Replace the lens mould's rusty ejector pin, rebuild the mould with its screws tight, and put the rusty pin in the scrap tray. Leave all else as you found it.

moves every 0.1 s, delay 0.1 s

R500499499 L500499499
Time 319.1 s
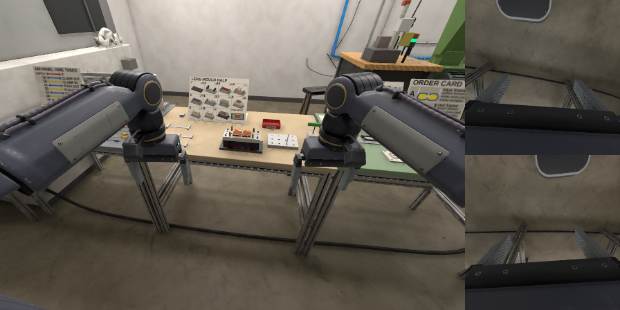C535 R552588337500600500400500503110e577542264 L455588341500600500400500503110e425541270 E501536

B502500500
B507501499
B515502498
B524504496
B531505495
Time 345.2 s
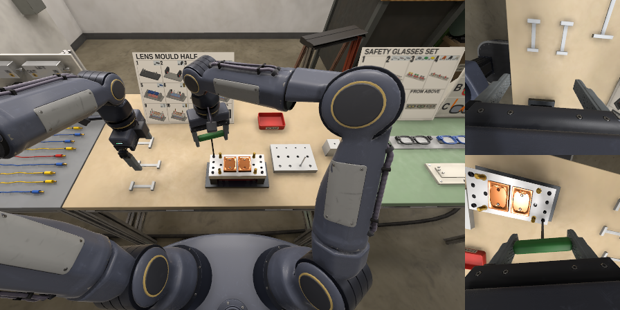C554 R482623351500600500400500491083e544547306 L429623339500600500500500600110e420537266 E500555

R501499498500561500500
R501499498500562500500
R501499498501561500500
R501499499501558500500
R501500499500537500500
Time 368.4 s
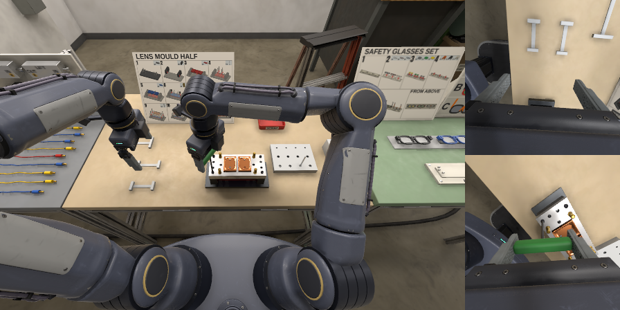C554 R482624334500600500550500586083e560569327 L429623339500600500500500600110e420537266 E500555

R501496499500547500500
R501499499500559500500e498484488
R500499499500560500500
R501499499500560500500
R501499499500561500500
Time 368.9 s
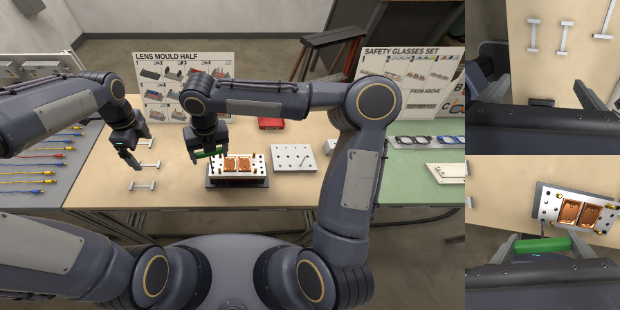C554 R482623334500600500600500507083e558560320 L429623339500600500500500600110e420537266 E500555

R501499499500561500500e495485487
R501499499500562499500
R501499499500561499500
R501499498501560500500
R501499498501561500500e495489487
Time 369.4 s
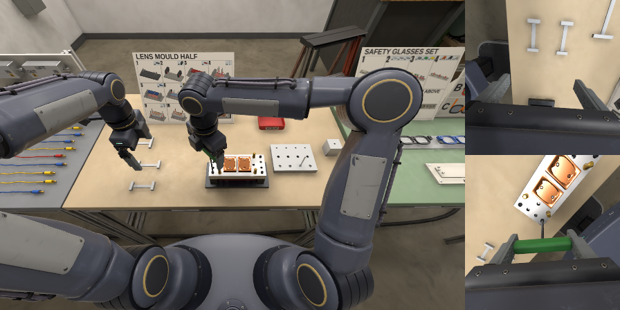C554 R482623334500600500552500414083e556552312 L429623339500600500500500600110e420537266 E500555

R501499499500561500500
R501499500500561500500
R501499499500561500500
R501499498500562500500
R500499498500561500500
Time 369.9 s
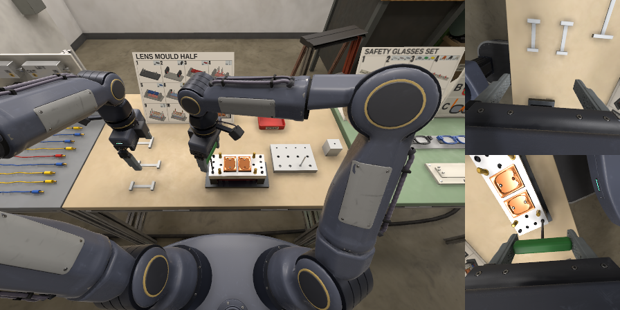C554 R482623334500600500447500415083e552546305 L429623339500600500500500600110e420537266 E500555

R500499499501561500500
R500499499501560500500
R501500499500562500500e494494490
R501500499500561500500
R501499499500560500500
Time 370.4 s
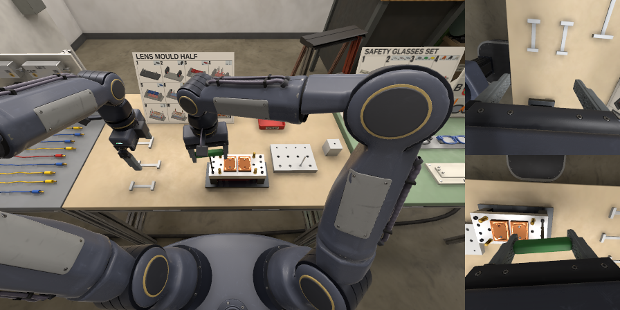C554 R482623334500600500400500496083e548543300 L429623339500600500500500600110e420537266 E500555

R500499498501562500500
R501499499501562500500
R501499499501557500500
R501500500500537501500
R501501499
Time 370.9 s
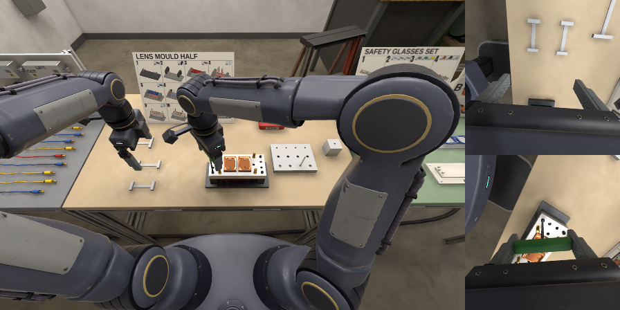C554 R482623334500600500450500586083e543539293 L429623339500600500500500600110e420537266 E500555

R501502499500502500500
R501502499
R501502499
R501502499500496500500
R501502499500476500500
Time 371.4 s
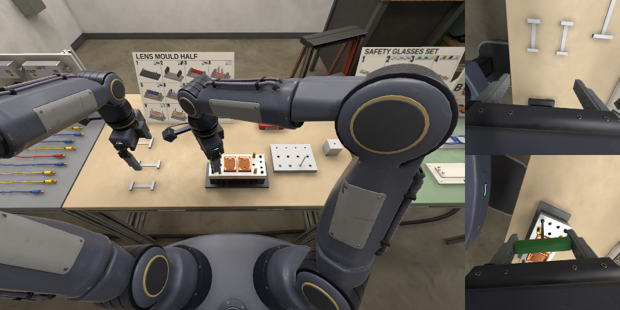C554 R482625334500600500450500586083e543540293 L429623339500600500500500600110e420537266 E500555

R501501499500454500500e508505512
R501500499500442500500
R501500499499438500500
R501500499499438500500
R501500498500439500500
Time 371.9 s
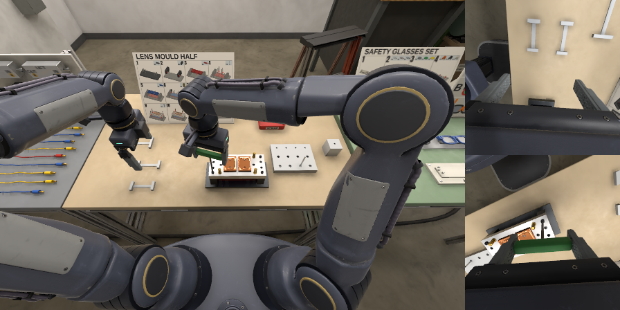C554 R482625334500600500400500508083e547542299 L429623339500600500500500600110e420537266 E500555

R501500498500439500500
R501500498500439500500e510510515
R501500499499438500500
R501500499499439500500
R501500499499439500500
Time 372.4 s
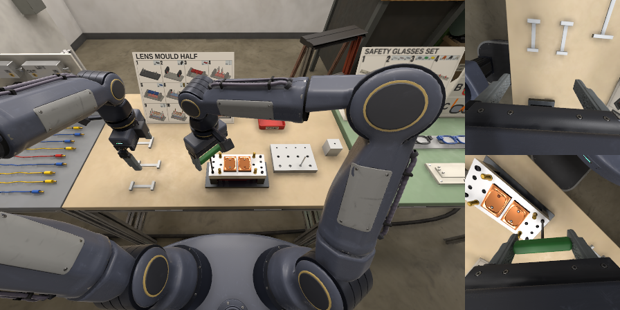C554 R482625334500600500448500415083e552547306 L429623339500600500500500600110e420537266 E500555

R501500499500440500500
R501500499500440500500
R501500499500438500500e508514517
R501500499500439500500
R501500499500440500500
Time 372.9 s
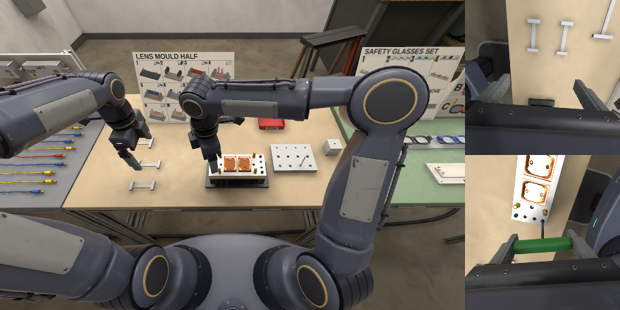C554 R482625334500600500542500409083e555551311 L429623339500600500500500600110e420537266 E500555

R501500499500439500500
R501500499500439500500
R501500499500438500500e504518517
R501500499500438500500
R501500499500440500500
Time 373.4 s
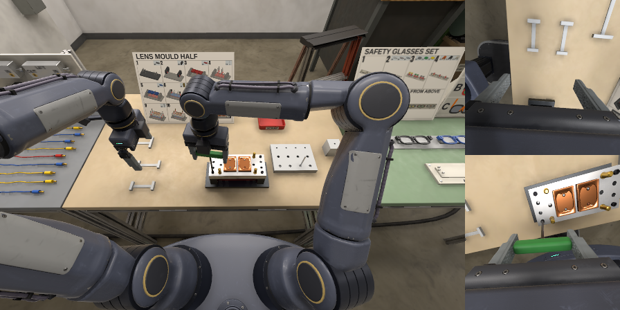C554 R482625334500600500600500507083e559560320 L429623339500600500500500600110e420537266 E500555

R501500499500440500500
R501500499500438500500e501520515
R501500499500444500500
R501500499500463500500
hold
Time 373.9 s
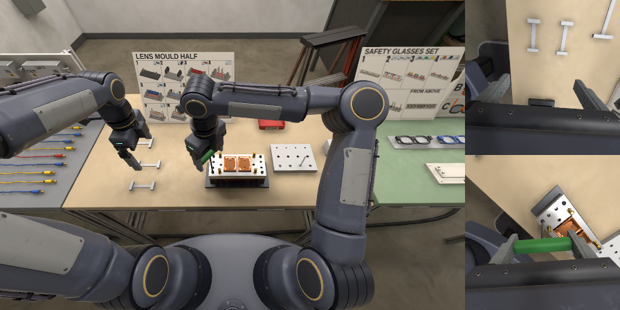C554 R482624334500600500552500586083e560568326 L429623339500600500500500600110e420537266 E500555

hold
hold
R500496499
R500494499500504499500
R500494499500524500500
R501497498500546500500e499487491
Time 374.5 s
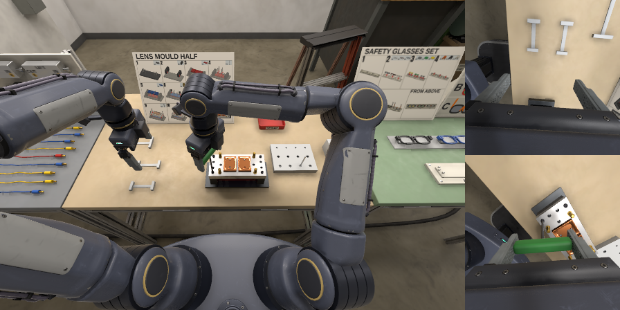C554 R481623334500600500554500584083e559567325 L429623339500600500500500600110e420537266 E500555

R501499499501558500500
R501499499501560500500
R501499499500562500500e497484486
R501499499500562500500
R501499499500561500500
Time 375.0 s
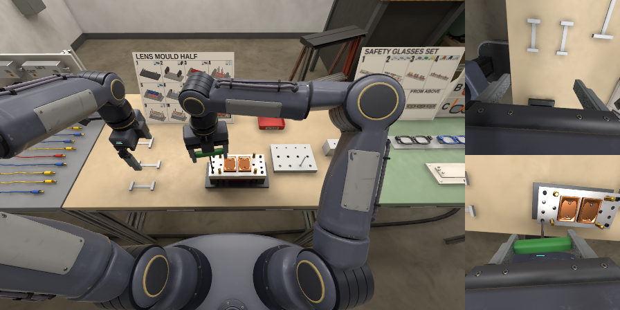C554 R482623334500600500600500495083e558558318 L429623339500600500500500600110e420537266 E500555

R501498499500561500500
R501499499500562500500e495487487
R501499499500560500500
R501500499500560500500
R501499499501561500500
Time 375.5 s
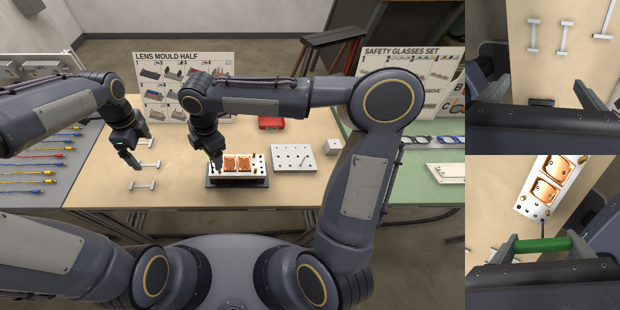C554 R482623334500600500542500409083e555551311 L429623339500600500500500600110e420537266 E500555

R501499499501561500500
R501499499500562500500e493490488
R501499499500560500500
R501499499500560500500
R500499498500562500500
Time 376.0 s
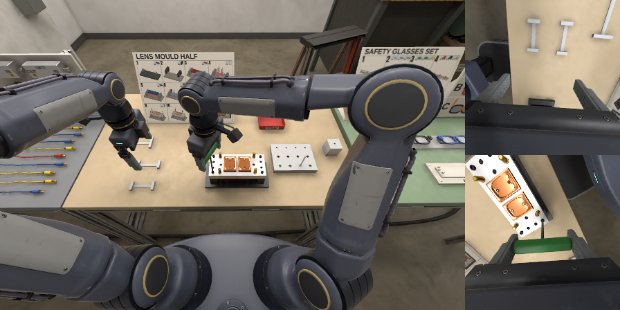C554 R482623334500600500438500421083e551545303 L429623339500600500500500600110e420537266 E500555

R500499498500560500500
R501499499500561500500e493494490
R501499499501562500500
R501499499501562500500
R500499498500561500500
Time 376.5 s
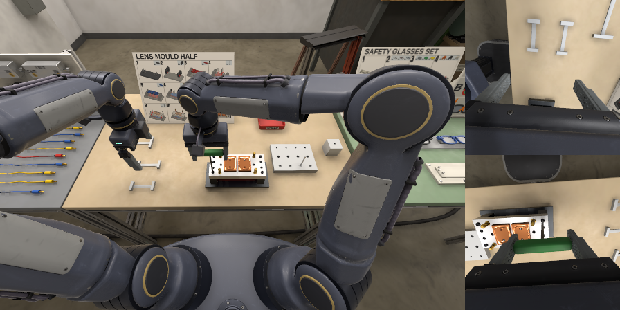C554 R482623334500600500402500519083e547541297 L429623339500600500500500600110e420537266 E500555

R501499499500561500500
R501500499500557500500
R501500499501537500500
R501501499501515500500
R501502499
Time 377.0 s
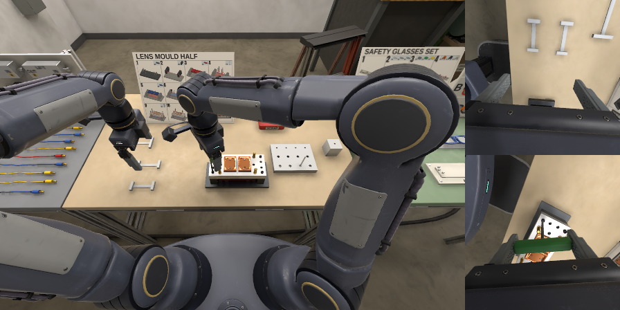C554 R482623334500600500451500587083e543539293 L429623339500600500500500600110e420537266 E500555

R501503499
R501502499
R501502499500496500500
R501501499499476500500
R501500499499453500500e509506513
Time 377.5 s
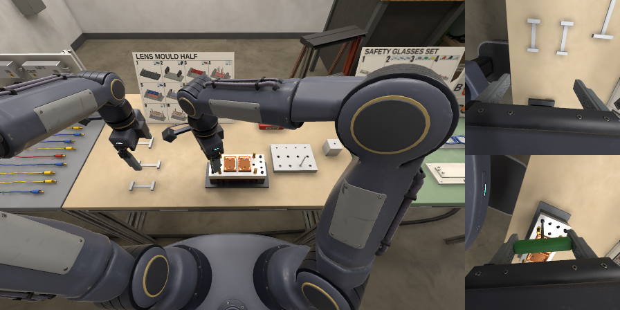C554 R482625334500600501447500585083e544540294 L429623339500600500500500600110e420537266 E500555

R501500499499441500500
R502500499500439500500
R502500498500440500500
R501500499500439500500
R501500499499440500500
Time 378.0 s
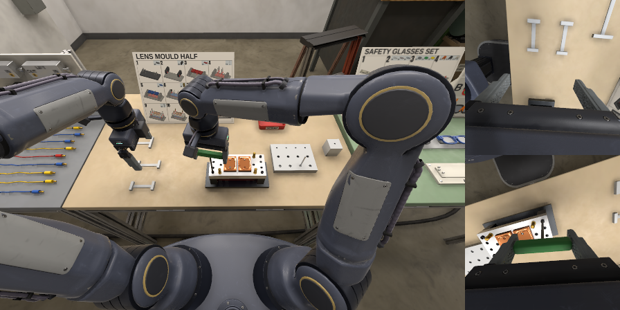C554 R482624334500600501400500497083e549543300 L429623339500600500500500600110e420537266 E500555

R501500499499439500500
R501500499500439500500e509510516
R501500499500439500500
R501500499500440500500
R501500499500439500500
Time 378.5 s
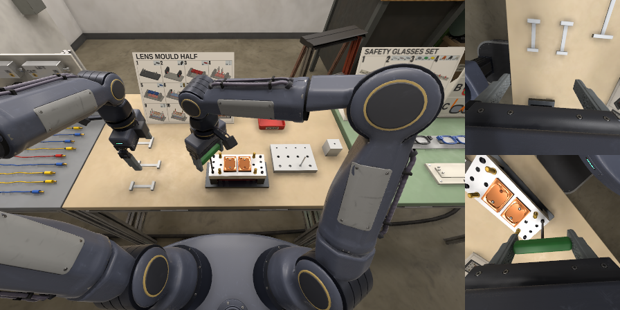C554 R482625334500600500456500410083e553548307 L429623339500600500500500600110e420537266 E500555

R501500499500438500500
R501500499500438500500e507514517
R501500499500438499500
R501500499500440500500
R501500499500439500500
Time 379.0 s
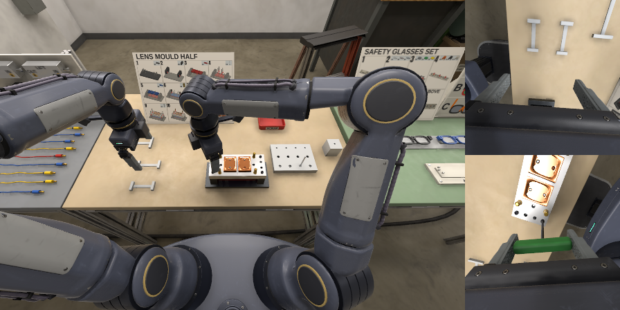C554 R482625334500600500551500414083e556553313 L429623339500600500500500600110e420537266 E500555

R501500499500439500500e505517516
R500500499500438500500
R501500499500438500500
R501500499500438500500
R501500499500439500500e502519515
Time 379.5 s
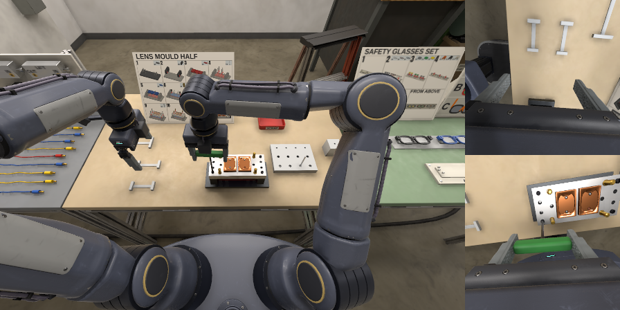C554 R482624334500600500600500506083e558560320 L429623339500600500500500600110e420537266 E500555

R500500499500440500500
R501500499500443500500
R501500499500463500500
R501500499500485500500
hold
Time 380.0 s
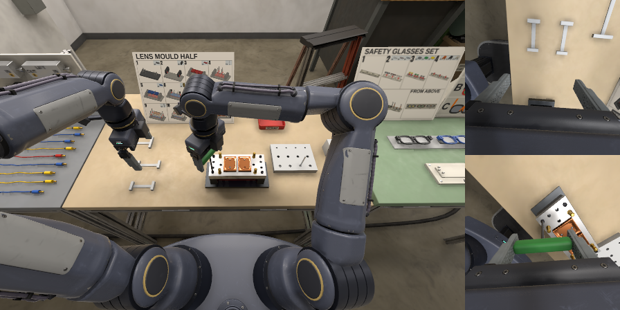C554 R482624334500600500551500586083e559568326 L429623339500600500500500600110e420537266 E500555

hold
R500496499
R500494499500504500500
R501494499500524500500e499493496
R501497499500546500500e499488491
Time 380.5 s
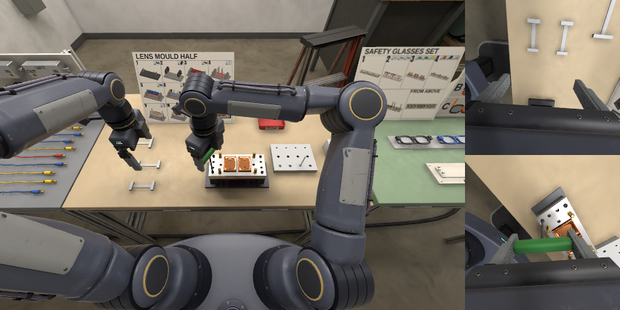C554 R481623334500600500555500584083e559567325 L429623339500600500500500600110e420537266 E500555

R501499499501558500500
R501499499501560500500
R501499498500562500500e497483487
R501499499500562500500
R501499499500562500500
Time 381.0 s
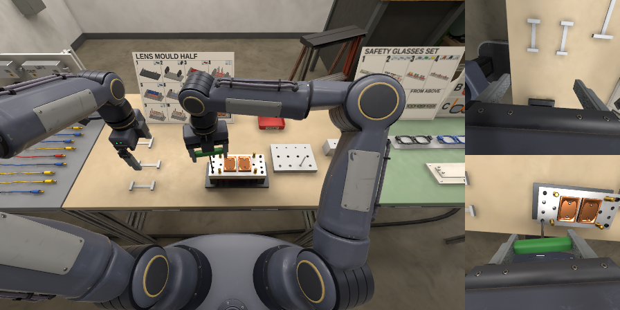C554 R482623334500600500600500496083e558558319 L429623339500600500500500600110e420537266 E500555

R501499499500562500500
R501499499500560500500e495488487
R501499499500561500500
R501499499500562500500
R501499499501562500500
